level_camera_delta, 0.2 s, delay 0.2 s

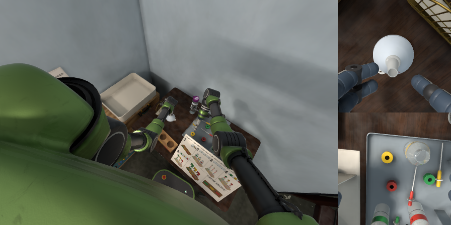R 221 816 416, 0 100 0, 50 0 87, 126, tips 0 -75 146, 12 74 147, -12 74 147. L 12 931 576, 0 100 0, -1 0 100, 39, tips 0 29 145, 12 -27 147, -12 -27 147. Base. Camera 1043, 0 86 52, 100 0 0

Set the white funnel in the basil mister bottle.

R500500500500500500500 L500537500500499500501t500500500i500500500m500500500
